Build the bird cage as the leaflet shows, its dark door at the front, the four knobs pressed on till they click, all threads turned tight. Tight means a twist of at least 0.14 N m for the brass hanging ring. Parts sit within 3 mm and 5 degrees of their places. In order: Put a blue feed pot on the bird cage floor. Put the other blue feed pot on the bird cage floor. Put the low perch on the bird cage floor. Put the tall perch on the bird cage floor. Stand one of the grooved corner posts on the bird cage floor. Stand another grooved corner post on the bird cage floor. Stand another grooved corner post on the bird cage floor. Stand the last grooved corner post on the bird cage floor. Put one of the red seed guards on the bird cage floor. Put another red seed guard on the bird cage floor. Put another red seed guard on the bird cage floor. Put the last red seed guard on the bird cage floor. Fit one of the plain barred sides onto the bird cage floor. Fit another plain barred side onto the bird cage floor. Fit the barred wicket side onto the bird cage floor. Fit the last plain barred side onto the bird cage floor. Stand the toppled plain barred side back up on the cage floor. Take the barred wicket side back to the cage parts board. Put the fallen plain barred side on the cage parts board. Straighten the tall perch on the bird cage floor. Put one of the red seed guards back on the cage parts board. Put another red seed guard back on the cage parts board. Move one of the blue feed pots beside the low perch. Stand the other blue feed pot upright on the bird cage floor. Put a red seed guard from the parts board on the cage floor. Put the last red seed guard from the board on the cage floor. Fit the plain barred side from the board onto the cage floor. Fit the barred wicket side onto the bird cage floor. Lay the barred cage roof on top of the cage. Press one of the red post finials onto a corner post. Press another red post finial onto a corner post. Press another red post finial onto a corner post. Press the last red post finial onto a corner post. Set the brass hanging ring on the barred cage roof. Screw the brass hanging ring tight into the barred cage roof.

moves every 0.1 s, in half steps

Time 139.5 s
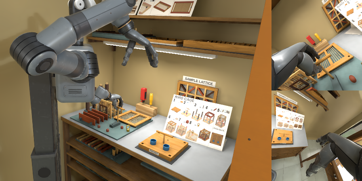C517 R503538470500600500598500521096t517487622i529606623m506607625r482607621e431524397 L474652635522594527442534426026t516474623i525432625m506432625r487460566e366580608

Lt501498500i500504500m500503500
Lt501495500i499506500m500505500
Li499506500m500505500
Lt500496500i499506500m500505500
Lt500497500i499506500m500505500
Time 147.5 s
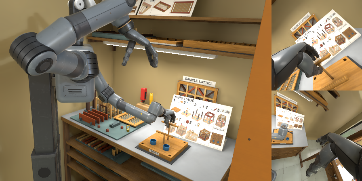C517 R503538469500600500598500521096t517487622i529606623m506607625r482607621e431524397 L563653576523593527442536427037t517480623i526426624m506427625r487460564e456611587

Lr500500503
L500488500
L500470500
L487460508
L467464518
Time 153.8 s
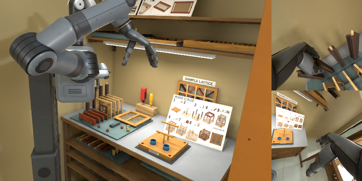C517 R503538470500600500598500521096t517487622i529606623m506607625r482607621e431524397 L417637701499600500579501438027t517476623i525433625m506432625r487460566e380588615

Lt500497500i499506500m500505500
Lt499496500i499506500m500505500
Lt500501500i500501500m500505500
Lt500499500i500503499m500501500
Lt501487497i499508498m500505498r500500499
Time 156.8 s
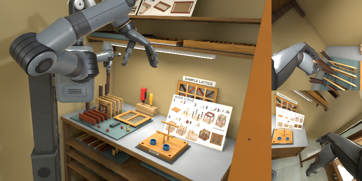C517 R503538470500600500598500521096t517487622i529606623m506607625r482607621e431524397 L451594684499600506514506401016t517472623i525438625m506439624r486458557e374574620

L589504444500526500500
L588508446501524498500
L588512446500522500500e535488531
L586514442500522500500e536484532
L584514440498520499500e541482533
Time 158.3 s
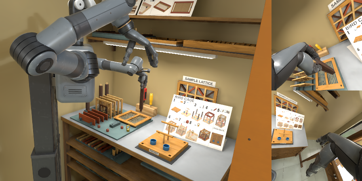C517 R503538470500600500598500521096t517487622i529606623m506607625r482607621e431524397 L520610634501600506460506409016t517472623i525438625m506439624r486458557e421569641

L580524432498514499500
L578522431498514499500
L578520431498514499500
L578520431498514499500
L577520430498512499500
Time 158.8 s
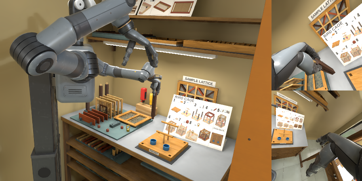C517 R503538470500600500598500521096t517487622i529606623m506607625r482607621e431524397 L541616616501600505449505414016t517472623i525438625m506439624r486458557e444580633

L578518428497510500500
L580516430497510500500e579510454
L578514428498510499500e575504453
L577514430498508499500e572504446
L577514430497508500500t506467486e570500442
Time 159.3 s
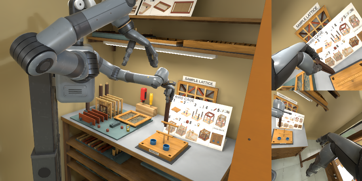C517 R503538470500600500598500521096t517487622i529606623m506607625r482607621e431524397 L563620596500600504442503419016t517472623i525438625m506439624r486458557e466583620

L578512428497508500500
L577514430497508500500
L576516427497506500500
L575518429498506499500
L567524437498506499500
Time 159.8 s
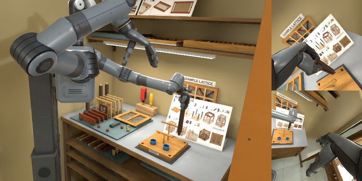C517 R503538469500600500598500521096t517487622i529606623m506607625r482607621e431524397 L584625577499600503436501423016t517471623i525438625m506439624r486458557e484580599

L557530447
L534530468497502498500
L512530487
L500520500498500499500
hold
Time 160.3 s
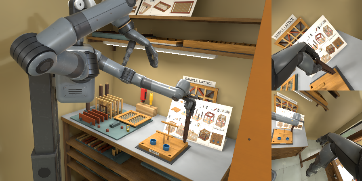C517 R503538470500600500598500521096t517487622i529606623m506607625r482607621e431524397 L590631571499600501435501424016t517471623i525438625m506439624r486458557e490579587

L499500502
hold
hold
L504502501500506500500
L506506502500510500500
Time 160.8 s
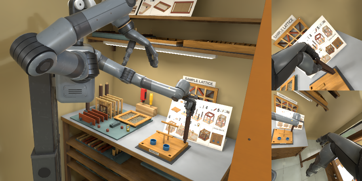C517 R503538469500600500598500521096t517487622i529606623m506607625r482607621e431524397 L591632571500600501433501426016t517471623i525438625m506439624r486458557e490579587

L503508502500508500500
L500510503
L502514501
L501514498
L498508499
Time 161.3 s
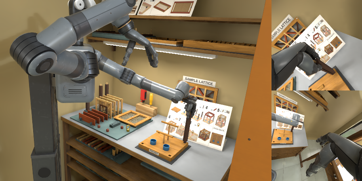C517 R503538469500600500598500521096t517487622i529606623m506607625r482607621e431524397 L591635571499600501431501427016t517471623i525438625m506439624r486458557e489580587

hold
hold
hold
L500500500
L500504500
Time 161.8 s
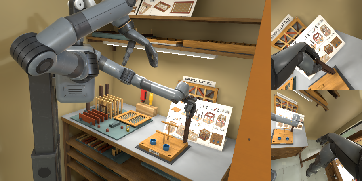C517 R503538470500600500598500521096t517487622i529606623m506607625r482607621e431524397 L591636571500600501431501427016t517471623i525438625m506439624r486458557e489580587

L501512498
L500518500t504468487i498521491m500513494
L500518500e502498497
L499514502
hold
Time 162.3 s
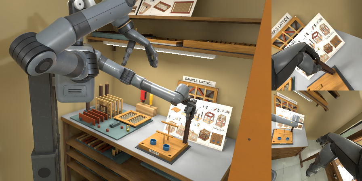C517 R503538469500600500598500521096t517487622i529606623m506607625r482607621e431524397 L591639571500600502431501427016t517471623i525438625m506439624r486458557e489580586

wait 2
Lt504475491i499516494m500510495
Lt501491498i500506499m500504499
Lt500501500i500499500m500499500
Lt500501500i500499500
Lt500501500i500498500m500498500
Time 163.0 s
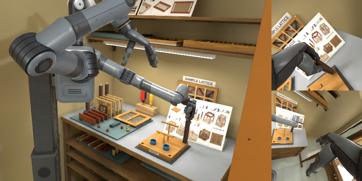C517 R503538469500600500598500521096t517487622i529606623m506607625r482607621e431524397 L591639571500600501431501427021t517475624i525436626m506438625r486458557e489580586

Lt500501500i500498500m500498500
Lt500504500i501493500m500493500r500501502
Lt500509500i501489499m500489500r500501505
Lt500507500i501492499r500501505
Lt500503500r500501506
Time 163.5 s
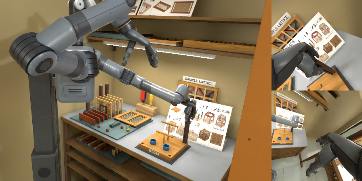C517 R503538469500600500598500521096t517487622i529606623m506607625r482607621e431524397 L591640571500600501431501427039t516482624i526426625m506427625r487459561e489580586

Lt500499500r500501505
Lr500501504
L500496500
L500478500r500500501
L498460503
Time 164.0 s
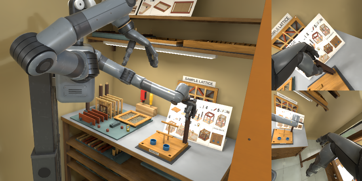C517 R503538469500600500598500521096t517487622i529606623m506607625r482607621e431524397 L591636571500600501431501427038t517481624i526426625m506426625r487460566e489580586

L482452517500496500500
L465456531500492500500
L443468553500488500500
L427482568502486501500
L421494573502484501500e443518577
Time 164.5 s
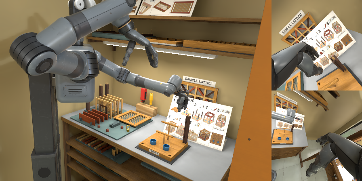C517 R503538470500600500598500521096t517487622i529606623m506607625r482607621e431524397 L577628584500600502438502421038t517481624i526426625m506426625r487460566e482583602

L420498575500482500500e439514572
L418500574502482501500e435514564
L419502572502482501500e434512558
L419502572502480501500
L418502574502480501500
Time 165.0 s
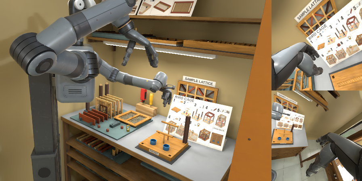C517 R503538469500600500598500521096t517487622i529606623m506607625r482607621e431524397 L555628604501600503453503412038t517481624i526426625m506426625r487460566e463586620

L420502575502480501500
L421502573500480500500
L419500572500480500500e427488541
L419498572500478503500e430482538
L419498572500478503500e429482532
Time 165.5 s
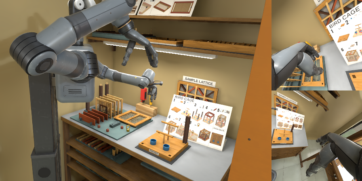C517 R503538470500600500598500521096t517487622i529606623m506607625r482607621e431524397 L533627624500600503471503404038t517481624i526426625m506426625r487460566e443585631

L419498572502478501500e427480528
L420496570502478501500e428474524
L422496572500478500500e428470519
L420496570500476500500e430468518
L419496572500476503500
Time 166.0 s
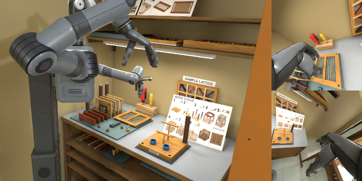C517 R503538470500600500598500521096t517487622i529606623m506607625r482607621e431524397 L511626643500600503492503400038t517481624i526426625m506426625r487460566e422577638

L420494570500476503500
L420494570500474500500
L420494570500474500500
L420494570502474501500e445468497
L420494570502474501500
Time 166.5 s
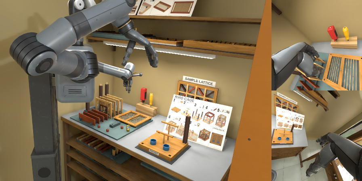C517 R503538470500600500598500521096t517487622i529606623m506607625r482607621e431524397 L489625663500600503517503401038t517481624i526426625m506426625r487460566e404568638

L421492573500474503500
L420494570499474502500
L420492570500472500500
L420490570500472500500e464496485
L420490570502472501500e471494489
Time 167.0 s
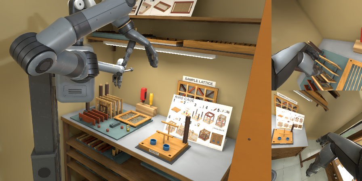C517 R503538470500600500598500521096t517487622i529606623m506607625r482607621e431524397 L466622683499600502541502409038t517481624i526426625m506426625r487460566e391566634

L420490570502472501500e477502488
L422488569500472500500e478500489
L422488569500470500500e488500493
L420488570500470500500e492498497
L420490570500472500500
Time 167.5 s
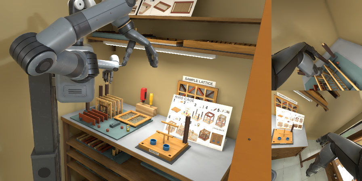C517 R503538470500600500598500521096t517487622i529606623m506607625r482607621e431524397 L444619702499600500565501424038t517481624i526426625m506426625r487460566e386566631

L422494569500472500500
L428504564500472500500
L439516555500476500500
L465524534502486501500
L488528513e506502502
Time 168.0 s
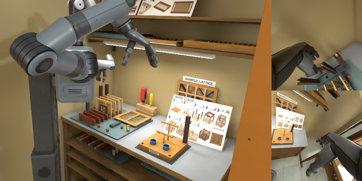C517 R503538470500600500598500521096t517487622i529606623m506607625r482607621e431524397 L429623716499600499579500438038t517480624i526426625m506426625r487460566e388567632

L499520502e502498501
hold
hold
hold
hold
hold
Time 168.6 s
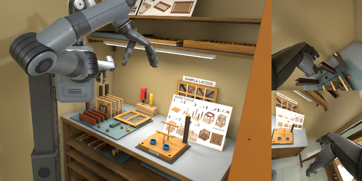C517 R503538470500600500598500521096t517487622i529606623m506607625r482607621e431524397 L429624716499600500579501438038t517480624i526426625m506426625r487460566e388567632

L500516500
L500534500
L500544500
L500546500
L500540500
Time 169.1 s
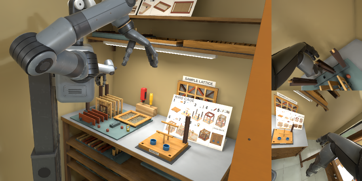C517 R503538470500600500598500521096t517487622i529606623m506607625r482607621e431524397 L429633716499600500579501438038t517480624i526426625m506426625r487460566e390571632

L501528498
L500516500
hold
L501500498498500499500
hold
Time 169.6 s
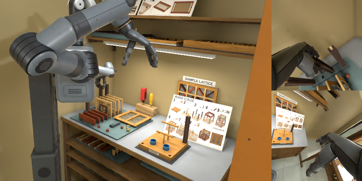C517 R503538470500600500598500521096t517487622i529606623m506607625r482607621e431524397 L429637716499600500578500438038t517480624i526426625m506426625r487460566e391572632

hold
Lt500497500i500503500m500503500
Lt500495500i500505500m500505500
Lt500495500m500505500
Lt500495500i500505500m500506500
Lt500496500i500505500m500506500
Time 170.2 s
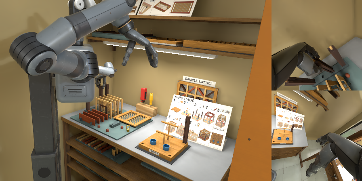C517 R503538470500600500598500521096t517487622i529606623m506607625r482607621e431524397 L429637716499600499578500438027t517475624i526431625m506431625r487460566e391572632

Lt500496500i500505500m500506500
Lt500496500i500505500m500506500
Lt500501500i500505500m500500499
Lt501493498i500503499m500503498
Lt502480494i499507497m500509496r500500498
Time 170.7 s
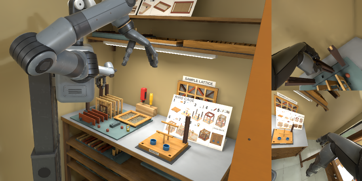C517 R503538470500600500598500521096t517487622i529606623m506607625r482607621e431524397 L429637716499600500578500438021t516474624i525437625m506436624r487460566e391572632

Lt504468488i499512495m500514494r500500497
Lt504467487i499515495m500515494
Li499516494m500516493r500500497
Lr500500497
hold
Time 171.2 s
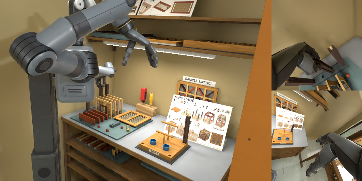C517 R503538470500600500598500521096t517487622i529606623m506607625r482607621e431524397 L429637716499600499578500438017t516470623i525436624m506438624r487460562e391572632

L500498500r500500497
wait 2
Lr500499498
hold
L498498499
Lr500499499
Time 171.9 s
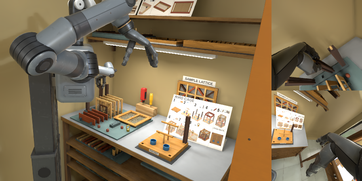C517 R503538470500600500598500521096t517487622i529606623m506607625r482607621e431524397 L429637716499600499578500438017t516470623i525436624m506438624r487459558e390572632

hold
hold
L500478500
L502458501
L509448502e497476508
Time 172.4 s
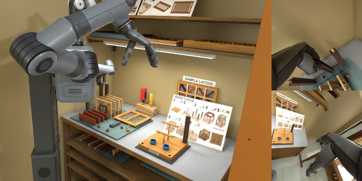C517 R503538470500600500598500521096t517487622i529606623m506607625r482607621e431524397 L429632716500600499579500438017t516470623i525436624m506438624r487458557e390571632

L521448506
L551454518500504500500
L580466527500508500500
L596480529500510500500
L601486528498510499500
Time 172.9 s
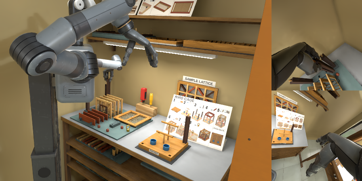C517 R503538470500600500598500521096t517487622i529606623m506607625r482607621e431524397 L448622722499600499575500434017t516470623i525436624m506438624r487458557e402567638

L602490524498510499500
L601492518501512498500
L604496508501514498500
L606500499501516498500
L604502485501520498500
